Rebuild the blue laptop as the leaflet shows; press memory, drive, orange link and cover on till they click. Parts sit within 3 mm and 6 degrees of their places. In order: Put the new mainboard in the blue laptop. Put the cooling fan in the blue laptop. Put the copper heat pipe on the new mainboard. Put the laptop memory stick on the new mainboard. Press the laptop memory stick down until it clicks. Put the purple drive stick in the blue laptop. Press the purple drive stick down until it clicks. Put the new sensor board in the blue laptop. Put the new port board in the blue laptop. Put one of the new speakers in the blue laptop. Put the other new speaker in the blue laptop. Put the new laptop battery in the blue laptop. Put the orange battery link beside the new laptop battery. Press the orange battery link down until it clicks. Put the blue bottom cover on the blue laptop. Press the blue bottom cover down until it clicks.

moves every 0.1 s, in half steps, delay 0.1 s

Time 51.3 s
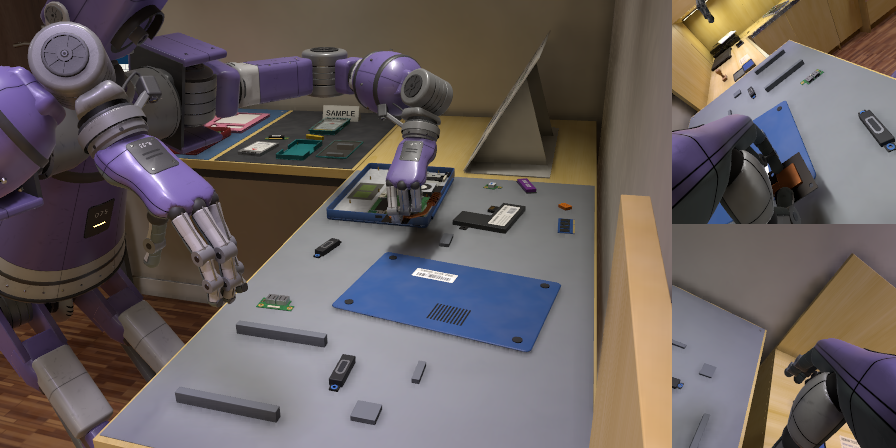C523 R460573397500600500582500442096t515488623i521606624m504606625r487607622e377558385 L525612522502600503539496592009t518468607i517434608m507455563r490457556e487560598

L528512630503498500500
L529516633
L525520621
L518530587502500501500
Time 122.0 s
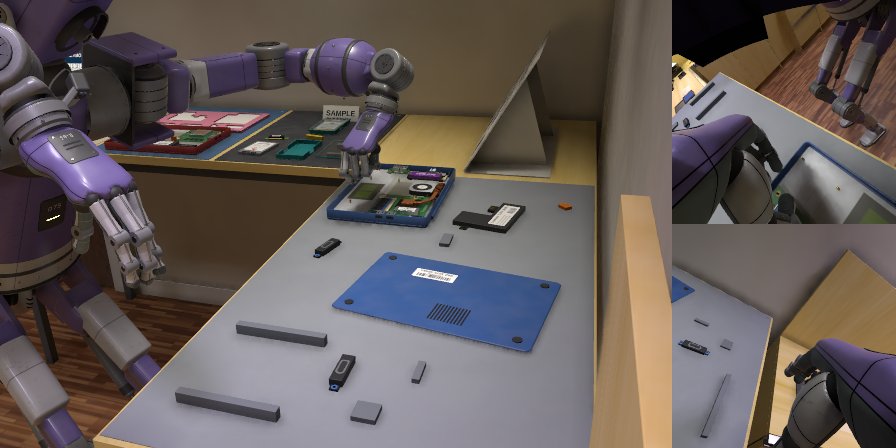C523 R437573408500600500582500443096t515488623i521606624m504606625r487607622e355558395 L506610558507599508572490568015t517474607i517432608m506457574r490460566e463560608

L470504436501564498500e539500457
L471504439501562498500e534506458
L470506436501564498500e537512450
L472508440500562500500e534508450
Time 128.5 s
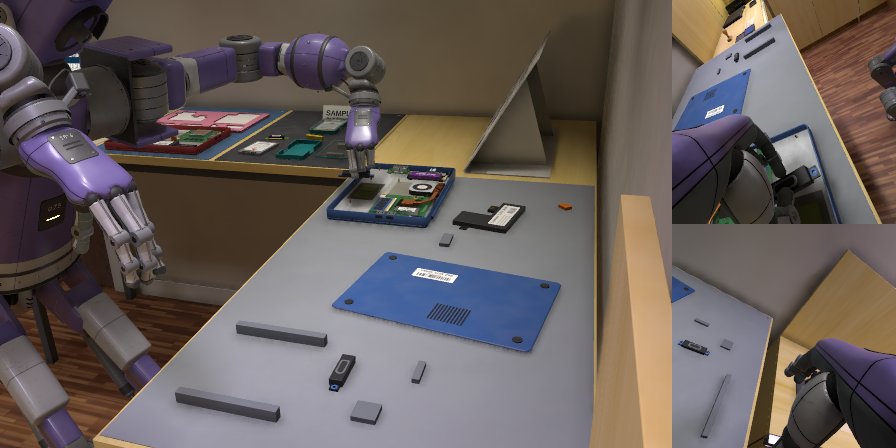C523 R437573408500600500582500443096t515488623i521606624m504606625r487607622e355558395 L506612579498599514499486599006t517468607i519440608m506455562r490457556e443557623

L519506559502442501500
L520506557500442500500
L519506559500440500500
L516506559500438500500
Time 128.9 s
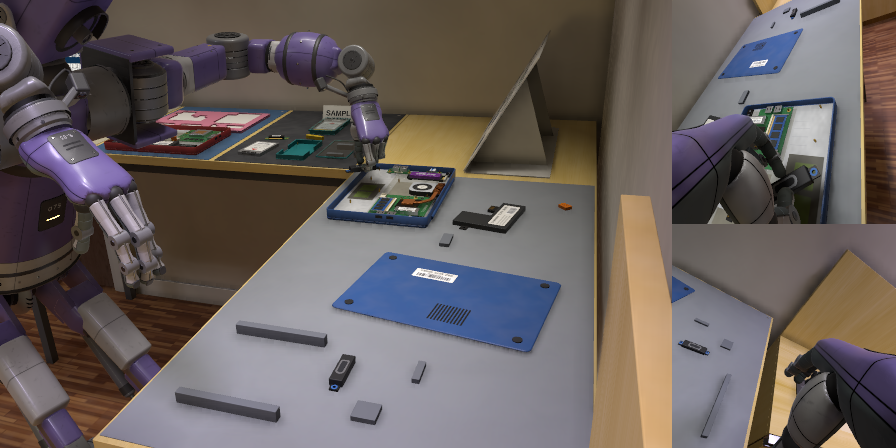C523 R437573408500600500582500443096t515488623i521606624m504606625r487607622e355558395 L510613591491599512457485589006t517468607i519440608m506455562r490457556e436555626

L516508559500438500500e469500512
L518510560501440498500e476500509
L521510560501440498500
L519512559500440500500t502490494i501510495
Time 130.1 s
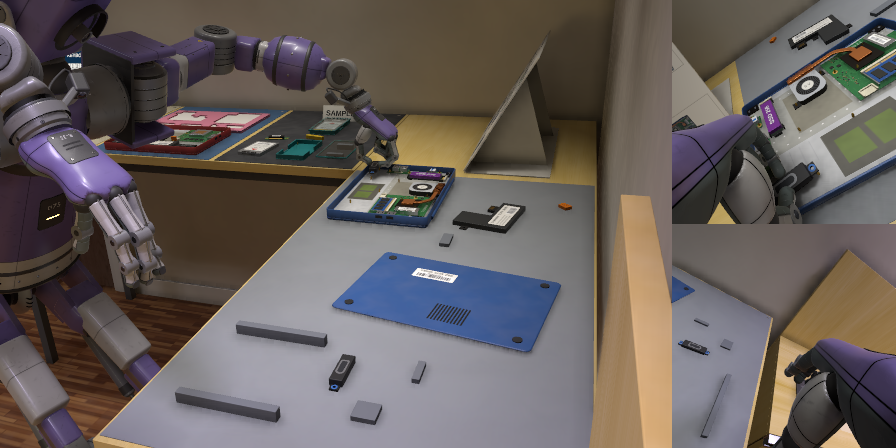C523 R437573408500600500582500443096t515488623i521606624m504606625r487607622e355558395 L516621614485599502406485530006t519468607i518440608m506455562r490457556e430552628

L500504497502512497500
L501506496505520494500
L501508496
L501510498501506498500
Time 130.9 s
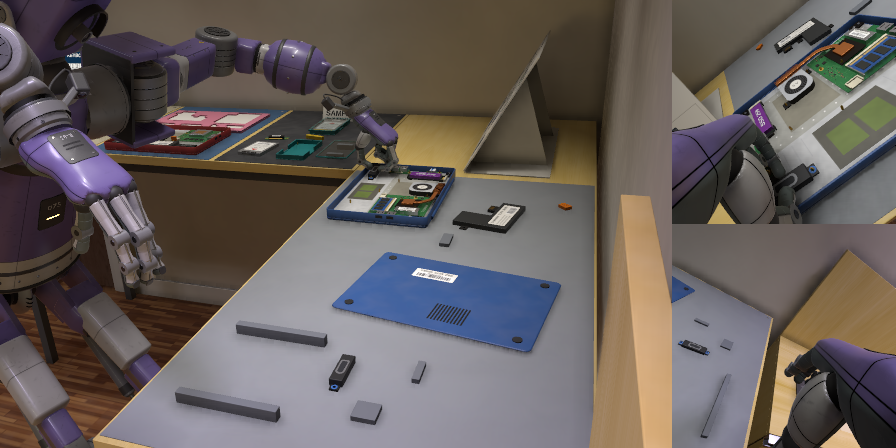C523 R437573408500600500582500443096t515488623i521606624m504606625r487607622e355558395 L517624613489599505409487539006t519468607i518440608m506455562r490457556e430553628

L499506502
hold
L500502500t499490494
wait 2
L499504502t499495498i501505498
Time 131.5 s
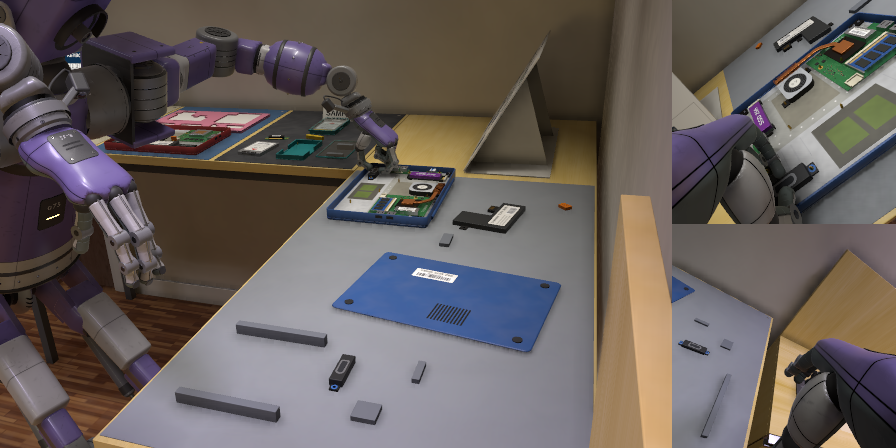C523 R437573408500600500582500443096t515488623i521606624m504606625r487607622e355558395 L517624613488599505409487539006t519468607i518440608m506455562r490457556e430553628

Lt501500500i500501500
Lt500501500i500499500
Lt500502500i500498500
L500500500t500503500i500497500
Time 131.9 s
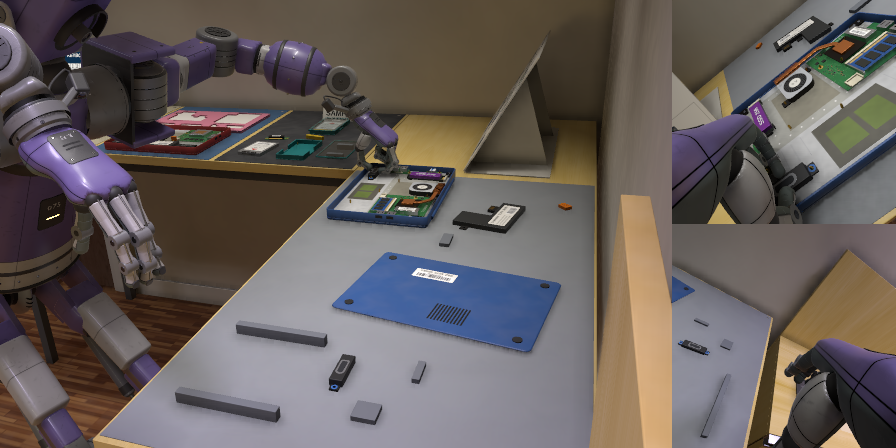C523 R437573408500600500582500443096t515488623i521606624m504606625r487607622e355558395 L517624614488599505409487539007t519469606i518439608m506455562r490457556e430553628

L500494500t500504501i500497500
L500482500t500504501
L500472500t499502500i499498500m500501503r500501502
L500464500t499499500m500501506r500502506
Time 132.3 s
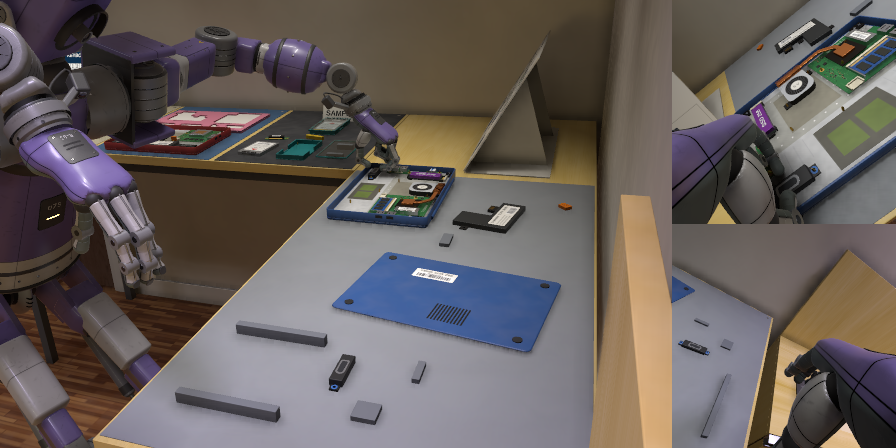C523 R437573408500600500582500443096t515488623i521606624m504606625r487607622e355558395 L517621614488599505409487539012t519473607i518436608m506455563r490457556e430553628

L500462500t499498499r500503507
L500476500i500500499m500500506r500502506
Lm500500506r500501505
hold
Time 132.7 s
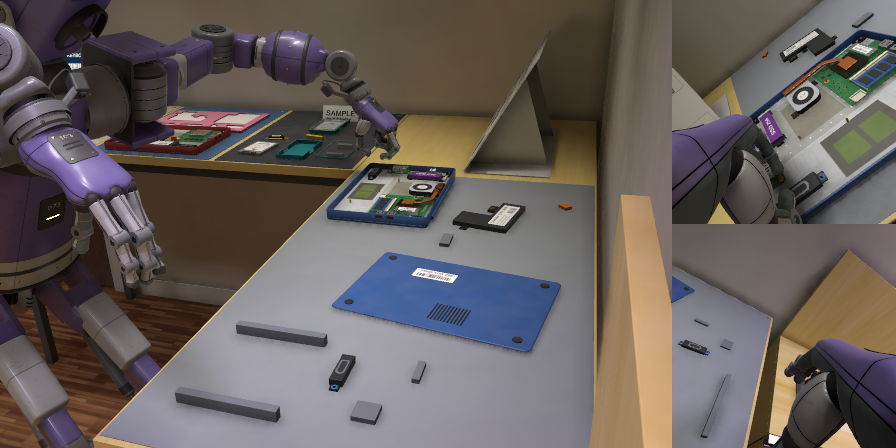C523 R437573408500600500582500443096t515488623i521606624m504606625r487607622e355558395 L517616614489599505409487539010t518471606i518435608m506456571r490460564e429552628

Lm500500503
L499500494t499503500i499497500
L494496464
L491492428m500500501e498494499
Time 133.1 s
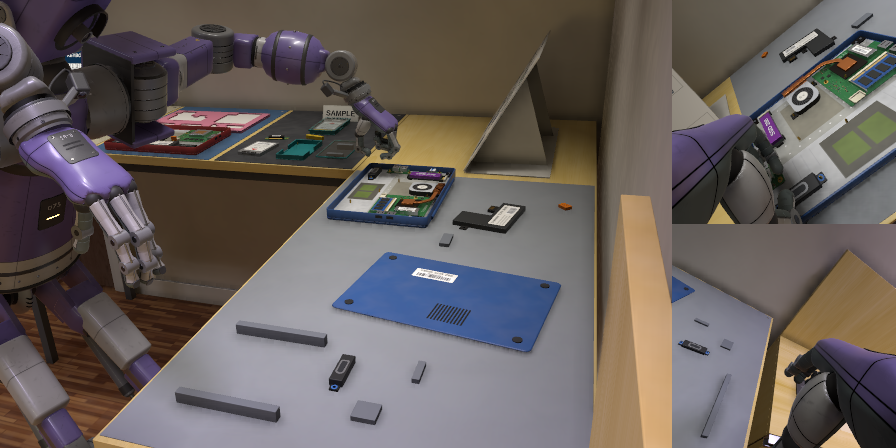C523 R437572408500600500582500443096t515488623i521606624m504606625r487607622e355558395 L516615610488599505409487539013t517473606i517433608m506456574r490460566e429551628

L489488397500498500500i500499500e504496498
L485488375t500501500e516496495
L486486368e526496492
L484490369499498502500e539506487
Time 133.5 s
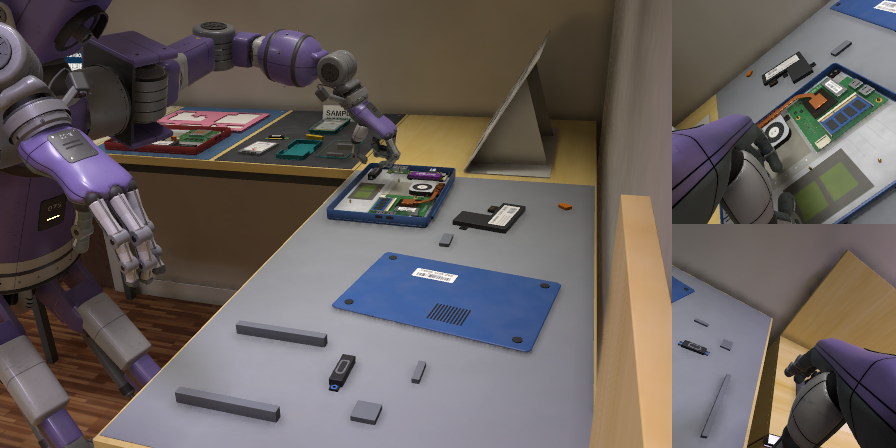C523 R437573408500600500582500443096t515488623i521606624m504606625r487607622e355558395 L513613586489599505408487538015t517474606i517432608m506456574r490460566e432550627

L482490365
L484490364
L484494367
L485494365500498500500
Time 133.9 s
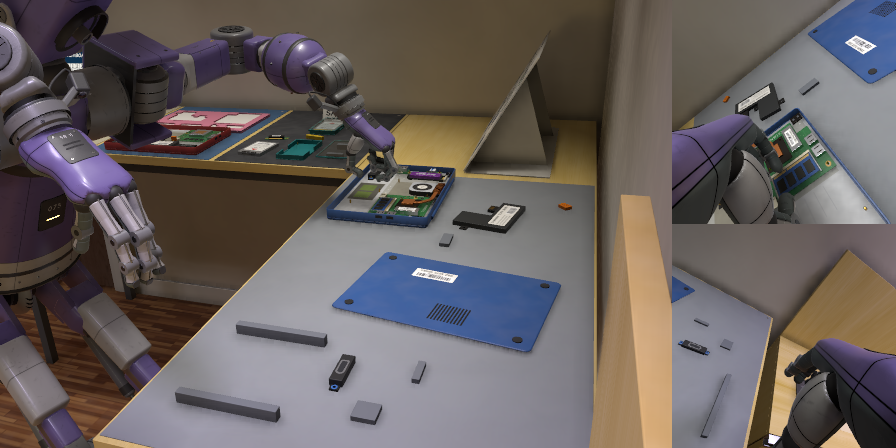C523 R437572408500600500582500443096t515488623i521606624m504606625r487607622e355558395 L510611557488599505408487538015t517474606i517432608m506456574r490460566e445554621

L484496364
L484496364499498502500
L482498365
L484498369498498499500e583532404
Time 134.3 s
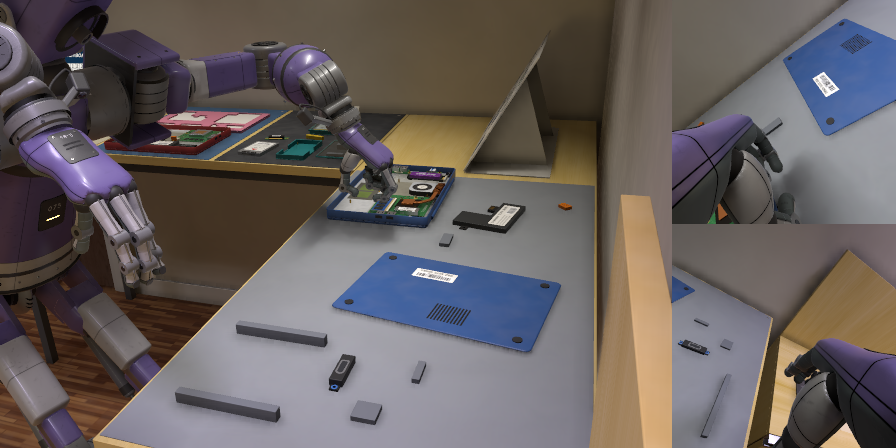C523 R437573408500600500582500443096t515488623i521606624m504606625r487607622e355558395 L507610529487599505408486536015t517474606i517432608m506456574r490460566e464562606

L484500367e578526391
L484500367500498500500
L482504365
L484504367
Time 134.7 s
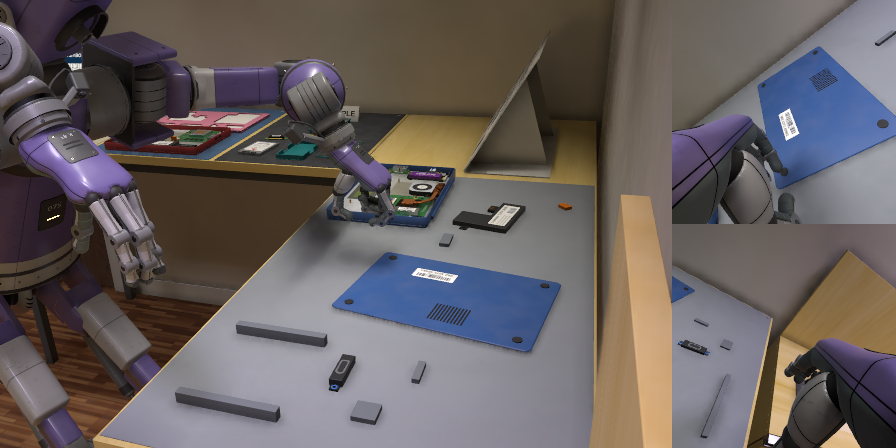C523 R437573408500600500582500443096t515488623i521606624m504606625r487607622e355558395 L504610500487599505407486535015t517474606i517432608m506456574r490460566e480567581

L484504367e533512370
L482506363498498499500e522506365
L482508365
L482508365
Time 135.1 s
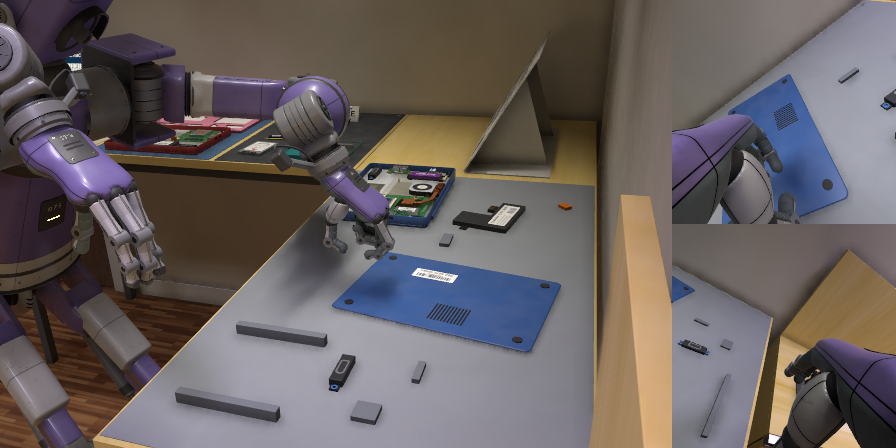C523 R437573408500600500582500443096t515488623i521606624m504606625r487607622e355558395 L500611471487599505407486534015t517474606i517432608m506456574r490460566e485570553

L481510367500500500500
L482512365e473496368
L484512369498498499500
L484514377
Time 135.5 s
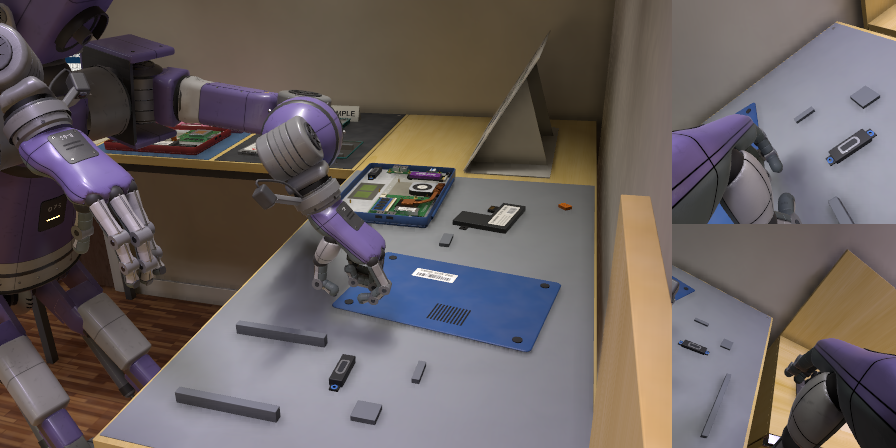C523 R437573408500600500582500443096t515488623i521606624m504606625r487607622e355558395 L497614443486599505407485533015t517474606i517432608m506456574r490460566e479569524

L488524405
L494532441
L499526474
L502510494
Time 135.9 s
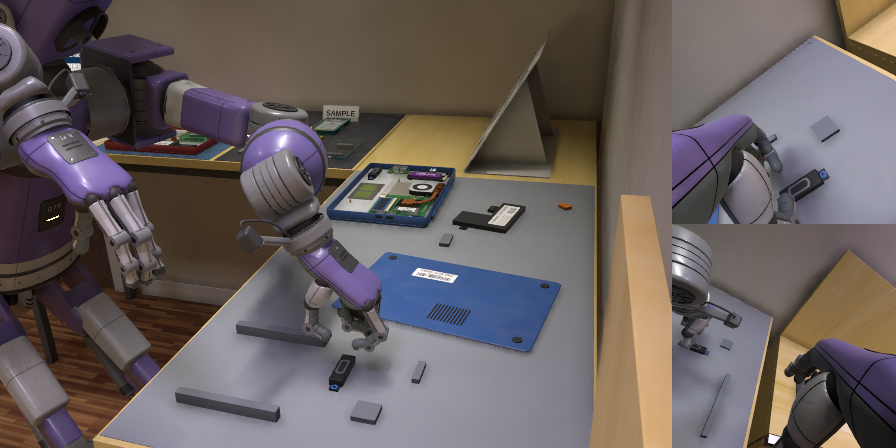C523 R437573408500600500582500443096t515488623i521606624m504606625r487607622e355558395 L495619428487599505406486533015t517474606i517432608m506456574r490460566e471571510

hold
hold
L500518500
L500532500
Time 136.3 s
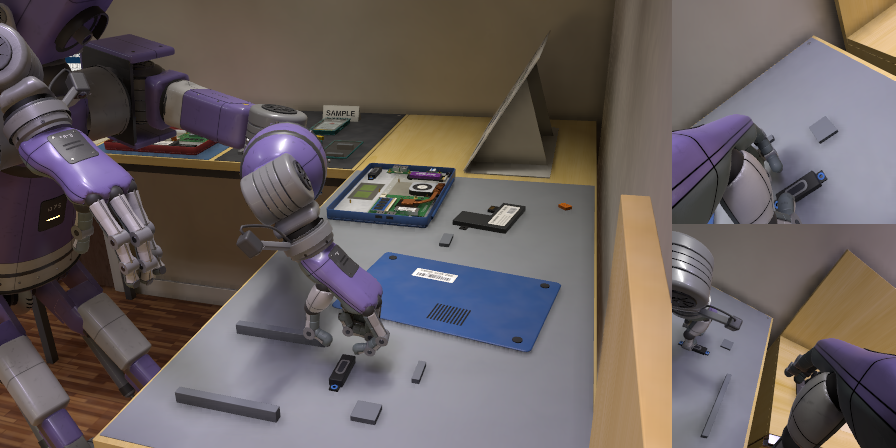C523 R437572408500600500582500443096t515488623i521606624m504606625r487607622e355558395 L495620428487599504407486533015t517474606i517432608m506456574r490460566e471572510

L500538500
L503532500
L500520500
hold
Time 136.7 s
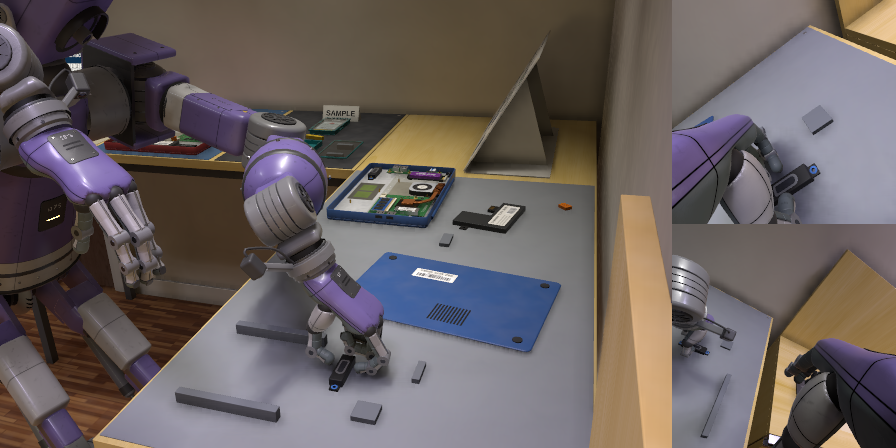C523 R437573408500600500582500443096t515488623i521606624m504606625r487607622e355558395 L496627428487599504407486533015t517474606i517432608m506456574r490460566e471575510

hold
Lt500497500i500503500
Lt500495500i500505500
hold
Li501505500
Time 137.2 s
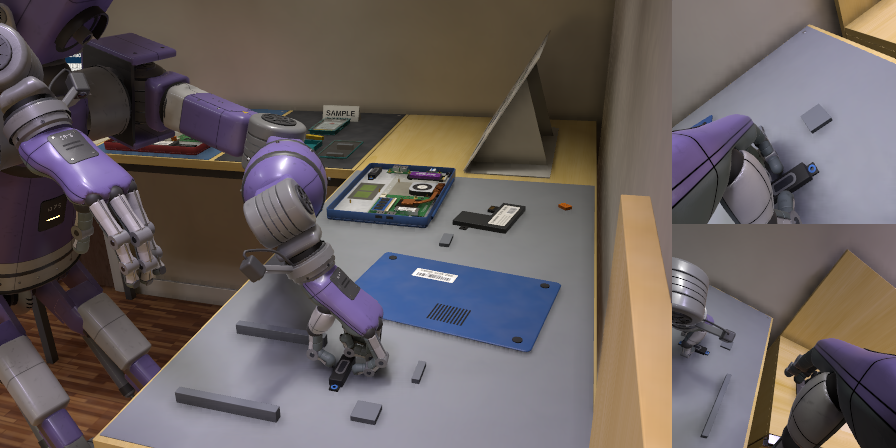C523 R437573408500600500582500443096t515488623i521606624m504606625r487607622e355558395 L495627428487599504407486533009t517470606i518436608m506456574r490460566e471575510

Li501505500
Lt500499500i500505500
Lt500498500i500505500
Lt500499499i500502499
Lt501495498i501505497m500500497r500499498
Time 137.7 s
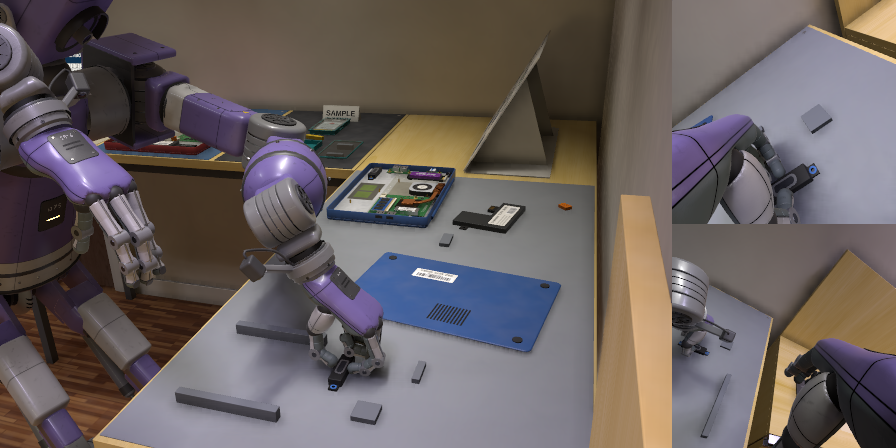C523 R437573408500600500582500443096t515488623i521606624m504606625r487607622e355558395 L495627428487599504406486533006t517469607i518440609m507456574r490460566e471575510

Lt501492496i502508495r500500497
L500500500t501492496i502509495m500500497
L500494500t501490495i502511494m500500497r500500497
L501488498m500500497r500500497
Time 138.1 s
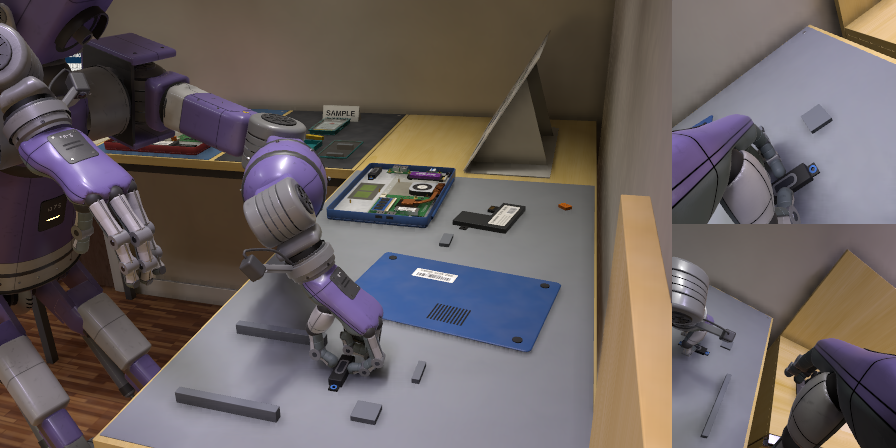C523 R437573408500600500582500443096t515488623i521606624m504606625r487607622e355558395 L495627428487599504407486533006t518469607i519440608m507456571r490460563e471575510

L501478498m500500497e503482500
L500470500m500500497r500500497
L500462500
L500460500m500500497r500499497
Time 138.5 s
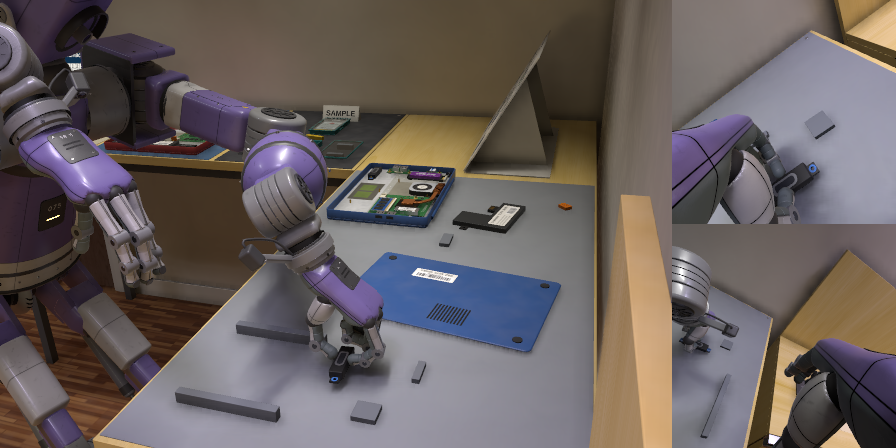C523 R437572408500600500582500443096t515488623i521606624m504606625r487607622e355558395 L495621428487599504407486533006t518469607i518440608m507456567r490460559e471571510

L500472500
Lm500500497
Lm500499498r500499499
hold
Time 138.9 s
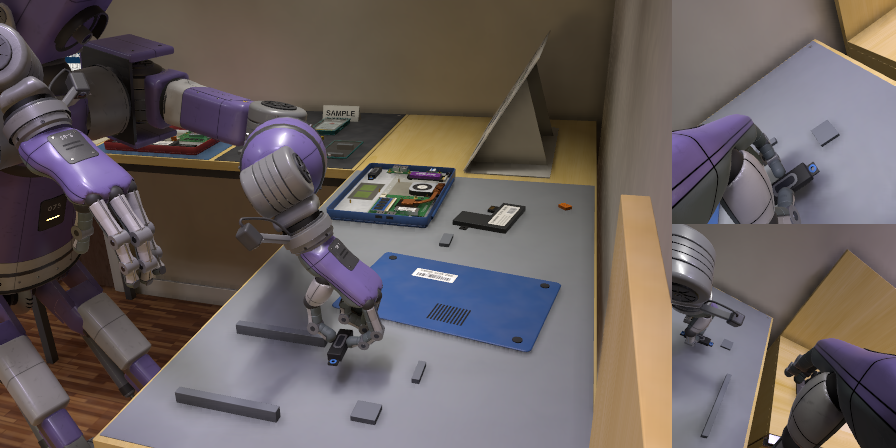C523 R437573408500600500582500443096t515488623i521606624m504606625r487607622e355558395 L495617428487599504407486533006t518469607i518440608m507456564r490459557e472570510

L501498506
L502494534m500500499r500499499
L503492567
L504488600e549502596
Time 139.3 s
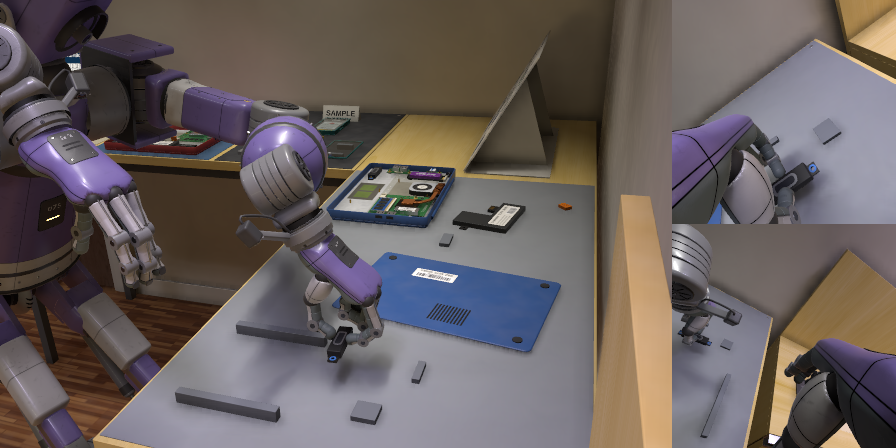C523 R437573408500600500582500443096t515488623i521606624m504606625r487607622e355558395 L496616433487599504406487533006t518469607i518440608m507455563r490457556e476570517

L504486620500500503500e547500614
L506486631e539502626
L504488632e528498627
L504490632503502502500
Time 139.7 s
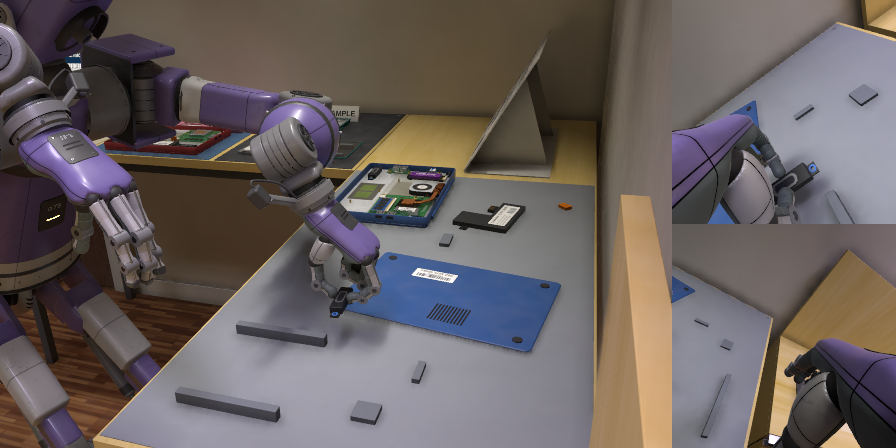C523 R437572408500600500582500443096t515488623i521606624m504606625r487607622e355558395 L496613458487599504407486533006t518469607i518440608m507455562r490457556e484570543

L503492631
L504496630
L504498632
L504498632
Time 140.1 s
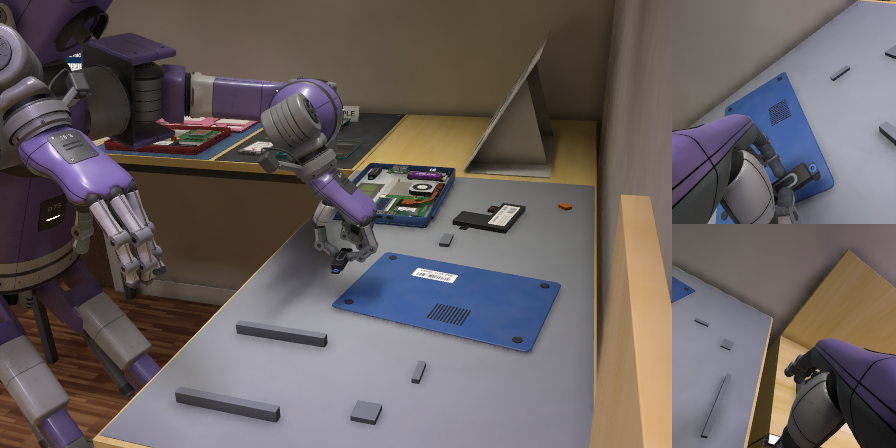C523 R437573408500600500582500443096t515488623i521606624m504606625r487607622e355558395 L497612485487599504407486534006t518469607i518440608m507455562r490457556e483570571

L504500630e458476631
L514504629503502502500
L521506630
L523508624
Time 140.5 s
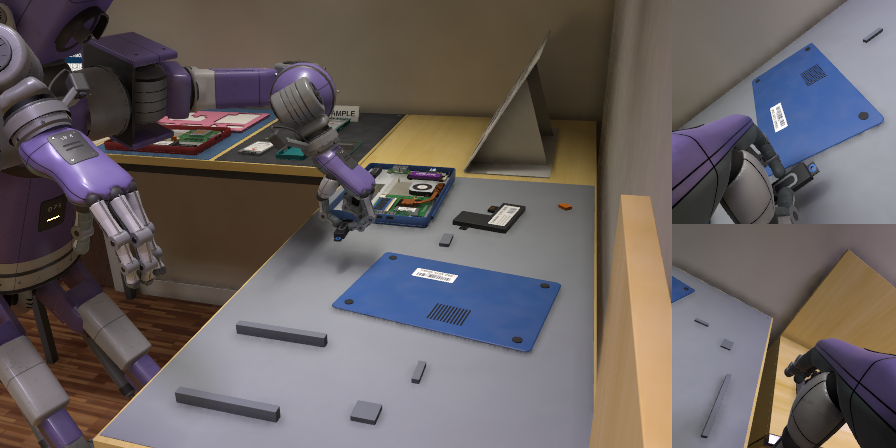C523 R437573408500600500582500443096t515488623i521606624m504606625r487607622e355558395 L499612513486599505407485534006t518469607i518440608m507455562r490457556e471565597

L522508628
L515510628
L505512628503500500500
L492514626
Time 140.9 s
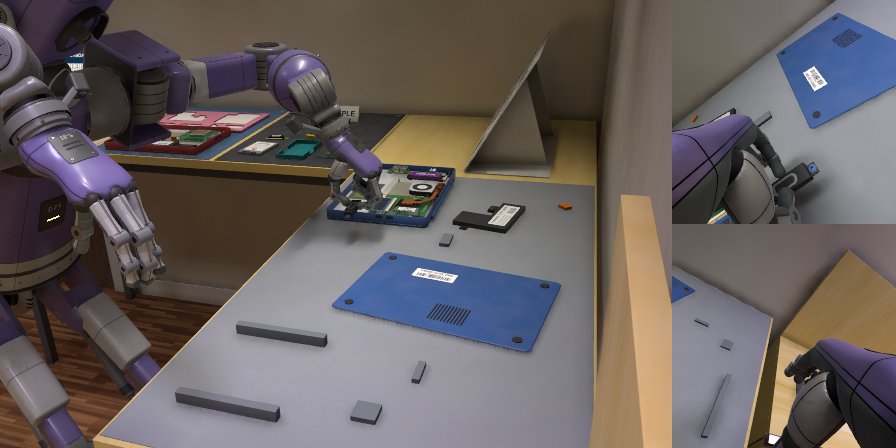C523 R437573408500600500582500443096t515488623i521606624m504606625r487607622e355558395 L502614541486599506407484534006t518469607i518440608m507455562r490457556e452556617

L483516617502502501500t499490494e401460556
L482526589e426474537
L488534553500500500500e461486516
L494526525e482494507
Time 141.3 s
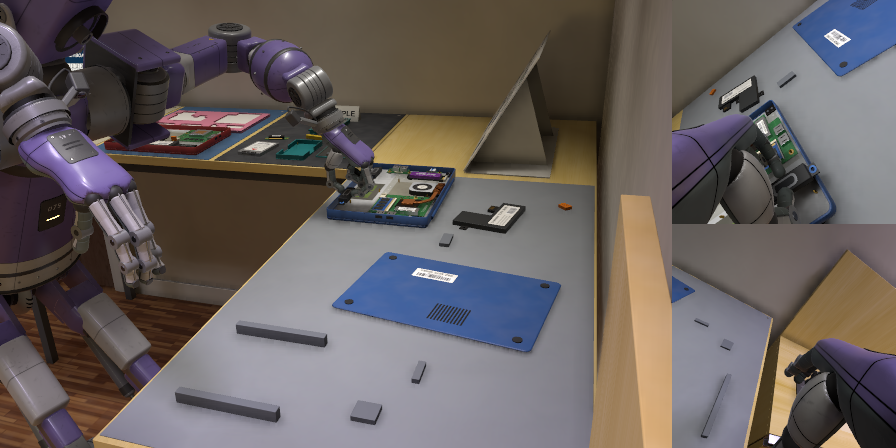C523 R437572408500600500582500443096t515488623i521606624m504606625r487607622e355558395 L499619562486599507408484535006t517469607i518440608m507455562r490457556e437550625

hold
hold
hold
hold
hold
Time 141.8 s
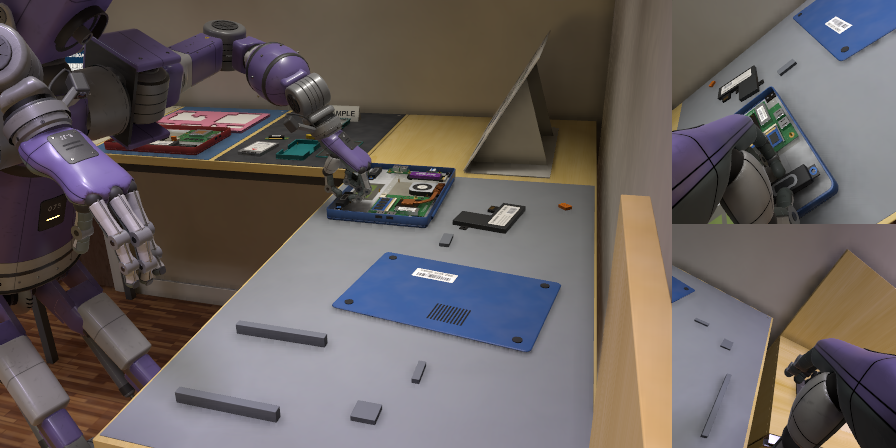C523 R437573408500600500582500443096t515488623i521606624m504606625r487607622e355558395 L498621564486599507408484535006t517468607i518440609m507455562r490457556e436550625

L500504500498494499500
L501508498498490496500
L501510498
L500510500
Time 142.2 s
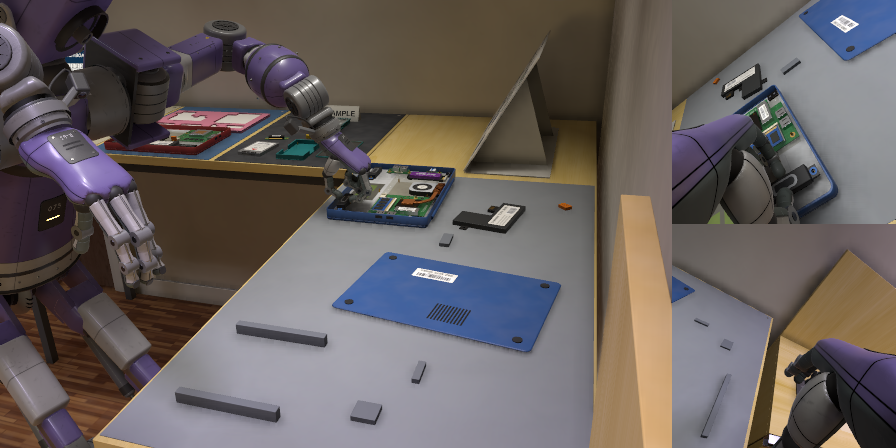C523 R437573408500600500582500443096t515488623i521606624m504606625r487607622e355558395 L499622564487599506406486531006t517468607i518440609m507455562r490457556e436550625

L500508500500498500500
L500508500
L500508500
L500506500
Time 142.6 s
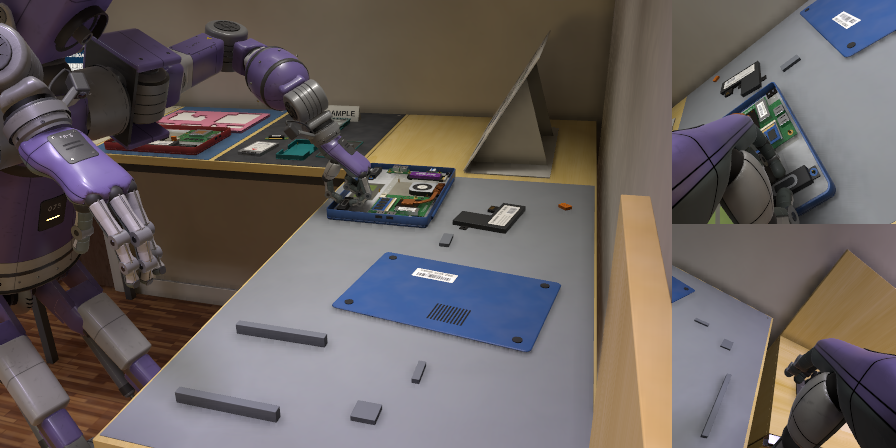C523 R437573408500600500582500443096t515488623i521606624m504606625r487607622e355558395 L499624564487599505406486530006t516468607i518440609m507455562r490457556e437550625

L500504500
L500504500
hold
L500500500
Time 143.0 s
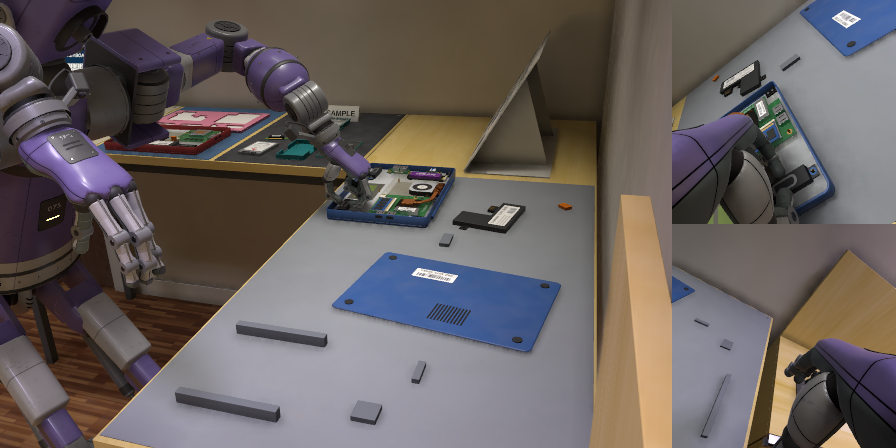C523 R437573408500600500582500443096t515488623i521606624m504606625r487607622e355558395 L499624564487599505406486530006t516468607i518440608m507455562r490457556e437550625

hold
hold
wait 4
L500502500t501493496i502508496
Lt500498499i500502499
